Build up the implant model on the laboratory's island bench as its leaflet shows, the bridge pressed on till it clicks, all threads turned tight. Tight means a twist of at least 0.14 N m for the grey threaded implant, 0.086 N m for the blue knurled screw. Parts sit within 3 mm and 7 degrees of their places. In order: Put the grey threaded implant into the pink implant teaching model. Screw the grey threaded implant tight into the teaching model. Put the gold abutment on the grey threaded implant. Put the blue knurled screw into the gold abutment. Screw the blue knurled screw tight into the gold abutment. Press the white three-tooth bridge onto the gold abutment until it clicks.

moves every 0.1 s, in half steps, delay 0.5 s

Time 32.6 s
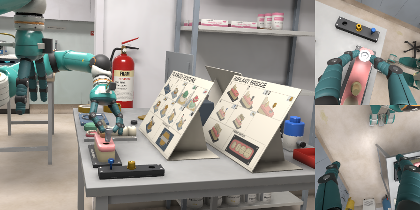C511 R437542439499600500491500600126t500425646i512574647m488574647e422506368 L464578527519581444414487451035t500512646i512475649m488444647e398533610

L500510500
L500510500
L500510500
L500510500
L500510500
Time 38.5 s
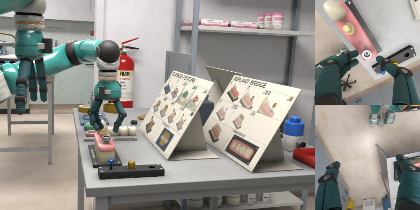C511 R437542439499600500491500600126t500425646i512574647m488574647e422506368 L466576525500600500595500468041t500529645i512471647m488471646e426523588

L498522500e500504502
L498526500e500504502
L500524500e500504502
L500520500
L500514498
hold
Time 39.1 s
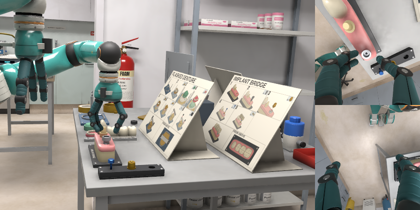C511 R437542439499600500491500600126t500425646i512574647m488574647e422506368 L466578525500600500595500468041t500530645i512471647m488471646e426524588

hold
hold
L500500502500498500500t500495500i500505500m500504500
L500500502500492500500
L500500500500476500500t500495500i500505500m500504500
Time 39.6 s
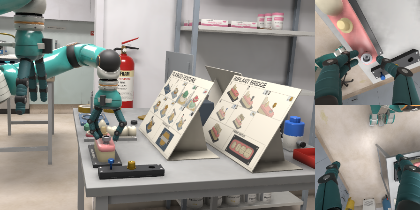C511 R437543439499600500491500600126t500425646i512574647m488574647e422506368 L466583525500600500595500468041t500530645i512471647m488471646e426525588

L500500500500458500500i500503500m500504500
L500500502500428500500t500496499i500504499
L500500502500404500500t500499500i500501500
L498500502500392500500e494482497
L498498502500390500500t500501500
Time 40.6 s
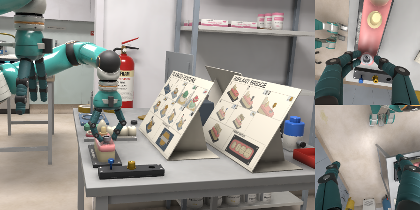C511 R437542438499600500491500600126t500425646i512574647m488574647e422506368 L466583525500600500575500566029t500523645i512477647m488477646e425522588

L498500500500426500500
L498500500500458500500
L500500500500484500500
hold
hold
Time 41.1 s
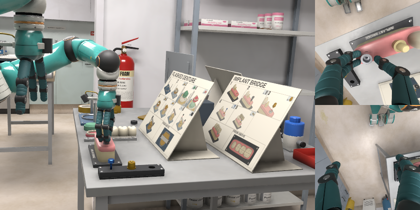C511 R437542439499600500491500600126t500425646i512574647m488574647e422506368 L465583525500600500492500600030t500524645i512477647m488477646e424519587

Lt500497500i500504500m500503500
Lt500496500i500505500m500504500
Lt500496500i500505500
Lt500496500i500505500m500504500
Lt500496501i500501500m500504501
Lt500501500m500499500
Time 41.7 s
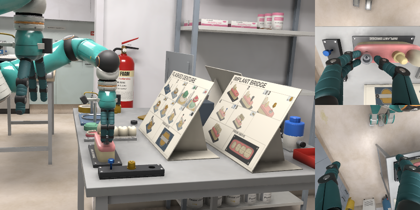C511 R437542439499600500491500600126t500425646i512574647m488574647e422506368 L465583525500600500479500598029t500523645i512478647m488477646e423518587

Lt500496498i500505498m500503499
Lt500491496i500509497m500506497
L500500502500506500500t500491497i500508497
L500500502500530500500i500508497m500507498e498498500
L502500502500558500500
L502500500500582500500t500492497
L502500500500600500500
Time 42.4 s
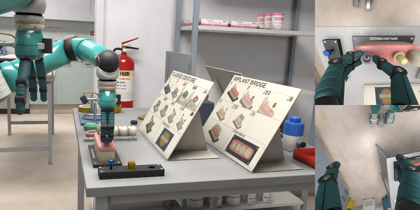C511 R437542439499600500491500600126t500425646i512574647m488574647e422506368 L465583525500600500480500598021t500519645i512482647m488481646e423518587

L502500500500608500500e504510501
L502500500500608500500i500509498m500507498
L502500498500608500500t500490496i500510497m500508497
L502500498500608500500t500489496i500511497m500509497
L502500498500610500500e504510501
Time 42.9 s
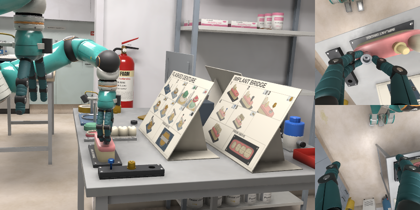C511 R437542438499600500491500600126t500425646i512574647m488574647e422506368 L465583525500600500527500596019t500518645i512482646m488481646e424521588

L500500498500610500500
L500500498500610500500
L500500498500608500500
L500500498500608500500e504508500
L498500498500608500500
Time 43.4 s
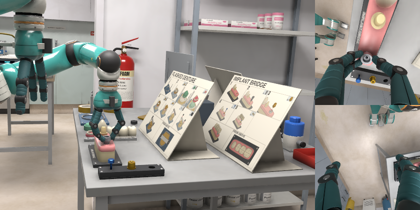C511 R437542439499600500491500600126t500425646i512574647m488574647e422506368 L466583525500600500596500529018t500518645i512483647m488482646e425524588

L498500498500608500500
L498500498500610500500
L498500498500610500500e500508504
L496500499500610500500
L496500500500610500500
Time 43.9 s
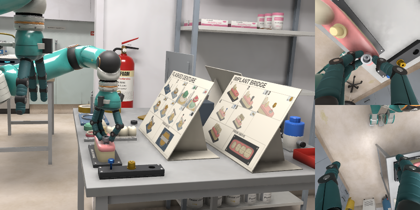C511 R437542439499600500491500600126t500425646i512574647m488574647e422506368 L466583525500600500569500427018t500518645i512483647m488482646e427527589

L496500500500610502500
L496500500500608502500e502510502
L498500500500608500500
L496500502500610500500
L498500502500610500500e502508500
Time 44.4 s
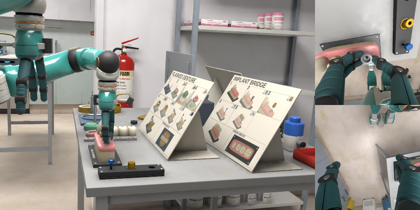C511 R437542439499600500491500600126t500425646i512574647m488574647e422506368 L465584524500600500484500401018t500518645i512483647m488482646e427530589

L498500502500608502500
L498500502500608500500
L499500504500610500500e500508502
L500500504500608500500
L500500502500592502500
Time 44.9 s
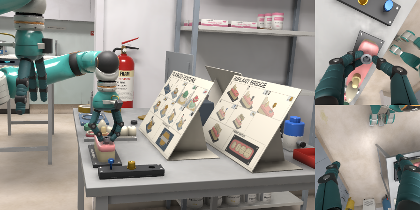C511 R437543438499600500491500600126t500425646i512574647m488574647e422506368 L465584525500600500405500470018t500518645i512483647m488482646e428533590

L500500502500574500500
L500500502500544500500
hold
hold
hold
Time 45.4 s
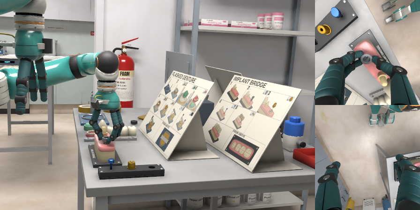C511 R437542438499600500491500600126t500425646i512574647m488574647e422506368 L465584525500600500421500561018t500518645i512483647m488482646e428536590

L500500500502496500500t500494498i500505498m500504499
L500500500502492500500t500501500i500501500m500501500
L500500500500478500500t500502500i500498500m500499500
L500500500500458500500t500503500i500497500m500497500e496492502
L500500500500428500500t500503500i500496500m500496500
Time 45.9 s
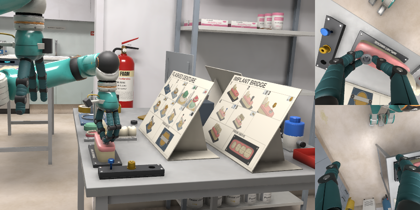C511 R437542438499600500491500600126t500425646i512574647m488574647e422506368 L465584525500600500434500575018t500518645i512483647m488482646e429537590

L500500498500404500500
L500502498500392500500m500499500e498488498
L500500498500390498500t500501500i500498500
L500498498500392498500t500501500
L500500498500392500500e498488498
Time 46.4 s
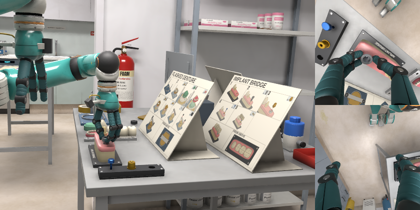C511 R437542439499600500491500600126t500425646i512574647m488574647e422506368 L465584525500600500418500557024t500521645i512480647m488479646e429536590

L502500498500392500500t500501500
L502500498500390500500
L502500498500392500500e496488500
L502500498500392498500
L502500500500392498500
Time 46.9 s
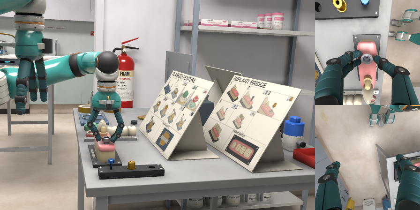C511 R437542439499600500491500600126t500425646i512574647m488574647e422506368 L465584525500600500407500463029t500523645i512477647m488477646e428533589

L502500500500390500500m500499500e496484499
L502500502500390500500
L502500502500392500500
L502500502500392500500
L502498502500390500500
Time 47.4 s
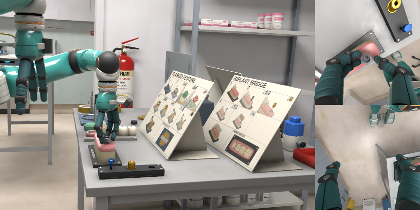C511 R437542439499600500491500600126t500425646i512574647m488574647e422506368 L465584524500600500482500402029t500524645i512477647m488477646e428530589

L500500502500390500500e494484499
L500500502500390500500
L500500502500392500500
L500500502500392500500
L500500502500392500500e494484499
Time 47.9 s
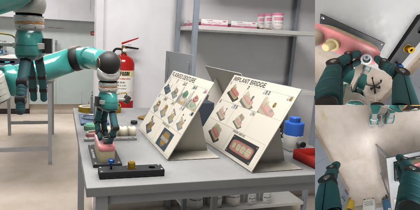C511 R437543439499600500491500600126t500425646i512574647m488574647e422506368 L466584525500600500580500440030t500524645i512477647m488477646e427527588

L498500500500390500500
L498500500502390500500
L498502502500390500500
L498500502500392500500e494484497
L498500502500394500500
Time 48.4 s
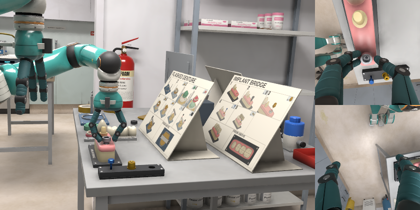C511 R437542439499600500491500600126t500425646i512574647m488574647e422506368 L466584525500600500596500526030t500524645i512477647m488477646e425523588

L498498500500406500500
L498500500500426500500
L500500500500458500500
L500500500500486500500
hold
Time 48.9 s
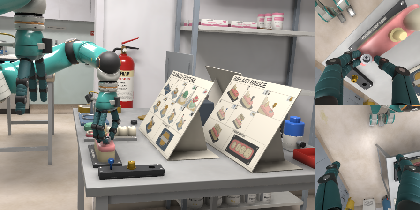C511 R437543439499600500491500600126t500425646i512574647m488574647e422506368 L466584526500600500520500598030t500524645i512477647m488477646e424520588

hold
Lt500496500i500506499m500505500
hold
Lt500496500
Lt500496500i500501500m500505500
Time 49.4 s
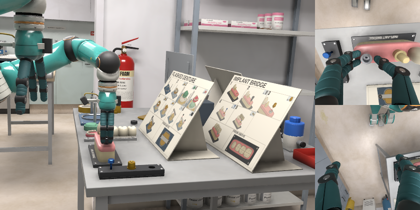C511 R437542439499600500491500600126t500425646i512574647m488574647e422506368 L465584526500600500485500599030t500524645i512477647m488477646e424519587

L500500500t500496500i500499500m500501500
Lt500500501i500501500
Lt500496498i500505498m500504498
Lt500491496i500509497m500509497
Lt500488494i500511496m500511496
Lt500489496i500510497m500510497
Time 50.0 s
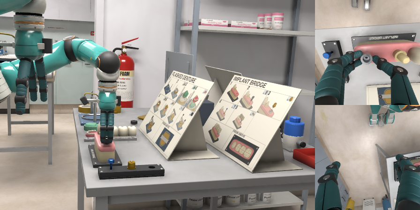C511 R437542439499600500491500600126t500425646i512574647m488574647e422506368 L465584525500600500485500599022t500519646i512480647m488480647e424519587

L500498500500514500500t500489496
L500498500500542500500
L502500500500572500500e502504500
L502500500500592500500
L502500500500604500500
L502500498500608500500
L502500498500608500500e506506497
L502500498500608500500
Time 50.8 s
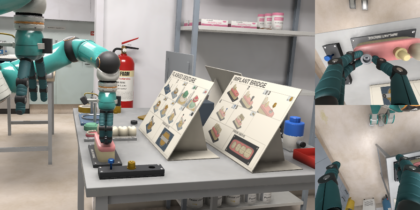C511 R437543439499600500491500600126t500425646i512574647m488574647e422506368 L465584525500600500506500600018t500518645i512482646m488482646e424520588

L502500498500608500500
L500500498500608500500
L500500498500606500500
L500500498500606500500
L500500498500608500500e502508502
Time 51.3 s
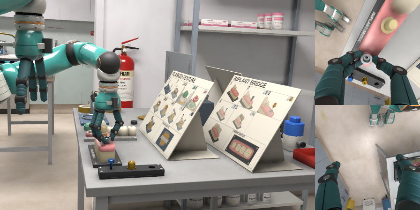C511 R437542439499600500491500600126t500425646i512574647m488574647e422506368 L466584525500600500585500552018t500518645i512482646m488482646e425523588

L500500498500608500500
L498500498500610500500
L498500498500608500500
L498500498500608500500e500508504
L498500498500608500500
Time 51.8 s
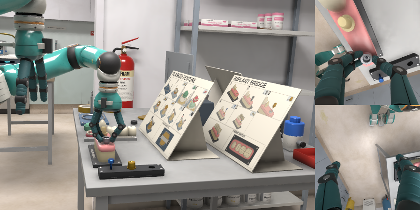C511 R437543439499600500491500600126t500425646i512574647m488574647e422506368 L466584525500600500586500449018t500518645i512482646m488482646e427527588

L498500500500608500500
L498500500500608502500
L498500500500610502500e502506500
L498500500500610500500
L498498500498606500500
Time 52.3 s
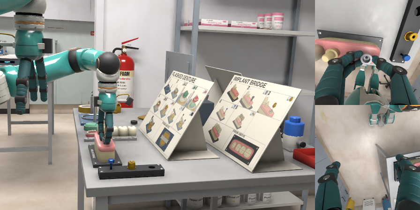C511 R437542439499600500491500600126t500425646i512574647m488574647e422506368 L465584524500600500503500400018t500518645i512482646m488482646e427530589

L500500502500606500500
L500500502500608500500e500506502
L500500502500610500500
L500500502500608502500
L500500502500608500500
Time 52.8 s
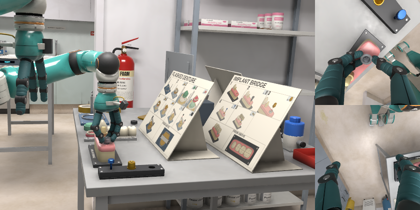C511 R437543439499600500491500600126t500425646i512574647m488574647e422506368 L465585524500600500424500436018t500518645i512482646m488482646e428533589

L500500502500598500500
L500500502500586500500e502504498
L500500500500560500500
L500498500500528500500
hold
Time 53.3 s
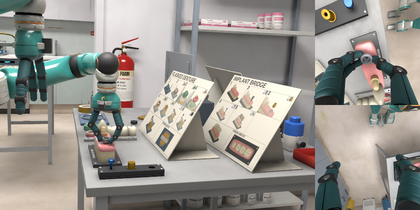C511 R437543439499600500491500600126t500425646i512574647m488574647e422506368 L465585525500600500408500538018t500518645i512482646m488482646e428536590

hold
L500500500500496500500t500491497i500507498m500507498
L500500500500492500500t500497499i500502499m500502499
L500498500500476500500t500501500i500499500m500499500
L500500498500456500500t500502500i500498500m500498500
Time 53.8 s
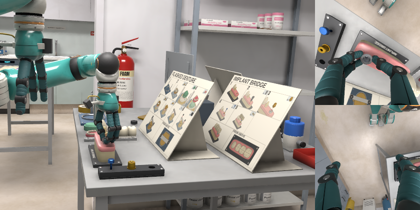C511 R437542439499600500491500600126t500425646i512574647m488574647e422506368 L465585525500600500433500575018t500518645i512482646m488482646e429537590

L500500498500428500500t500503500i500497500m500497500
L498500498500406500500t500503500i500497500e498488498
L500500498500396500500
L500500498500392500500t500502500m500499500
L500500498500390500500m500499500e496486500
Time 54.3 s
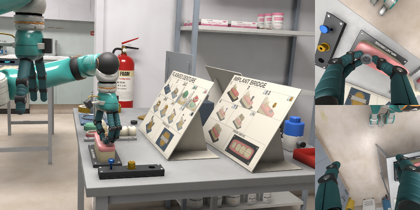C511 R437542439499600500491500600126t500425646i512574647m488574647e422506368 L465585525500600500424500565021t500519645i512481646m488481647e429536590

L500500498500390500500t500501500m500499500
L502500498500390500500t500501500i500499500
L502500498500392500500
L502500500500392500500e496484499
L502500500500390500500
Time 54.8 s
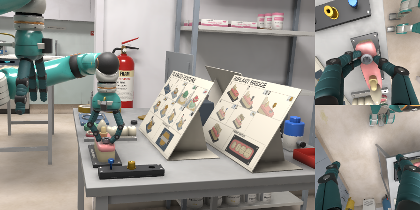C511 R437542439499600500491500600126t500425646i512574647m488574647e422506368 L465585525500600500402500482028t500523645i512478646m488478647e428534590

L502498500500390498500
L502500500500390500500
L502500500500392500500e498486496
L502500500500392500500
L502500502500392500500
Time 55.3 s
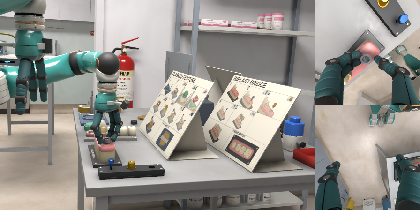C511 R437543439499600500491500600126t500425646i512574647m488574647e422506368 L465585524500600500463500407029t500524645i512477646m488477647e428530589

L502500504500390500500
L500500502502390500500e496486499
L500500502500390500500
L500500502500390500500
L500500502500392500500e494484499
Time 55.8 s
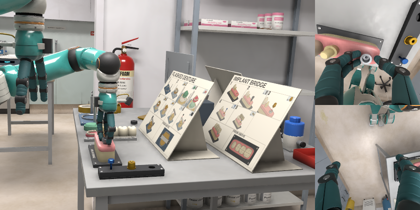C511 R437542438499600500491500600126t500425646i512574647m488574647e422506368 L466585524500600500558500419030t500524645i512477646m488477647e427528589

L500500502500392500500
L498498502500392500500
L498500502500390500500
L498500500500390500500e495482495
L498500500500390500500
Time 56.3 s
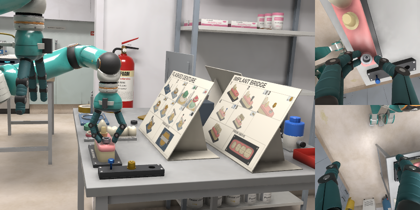C511 R437542439499600500491500600126t500425646i512574647m488574647e422506368 L466585525500600500600500507030t500524645i512477646m488477647e426524588

L498500500500394500500
L498500502500408500500
L498500500500426500500
L500500500500458500500
L500500500500484500500
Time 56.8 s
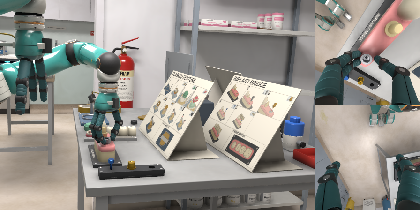C511 R437542439499600500491500600126t500425646i512574647m488574647e422506368 L466584525500600500547500588030t500524645i512477646m488477647e424521588

hold
hold
Lt500496500i500504500m500504500
Lt500495500m500505500
Li500505500m500505500
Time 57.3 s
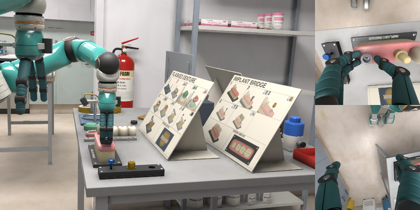C511 R437542439499600500491500600126t500425646i512574647m488574647e422506368 L465585525500600500485500599030t500524645i512477646m488477647e424519588

Lt500495500i500505500m500505500
Lt500499500i500501500m500501500
Lt500495499i500503499m500504499
Lt500491496i500507497m500508497
Lt500487495i500510497m500511496
L500500500500506500500i500509497
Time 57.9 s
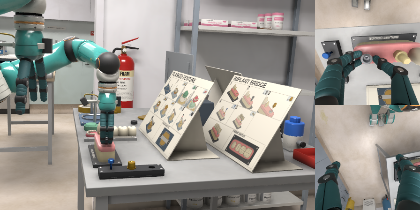C511 R437542438499600500491500600126t500425646i512574647m488574647e422506368 L465584525500600500484500599021t500519646i512481647m488481647e424519588

L500500500500530500500i500510497
L502500500500558500500m500511497e502500498
L502500500500582500500t500488495
L502500500500598500500
L502500500500606500500
L502500498500610500500
L502500498502608500500e506510499
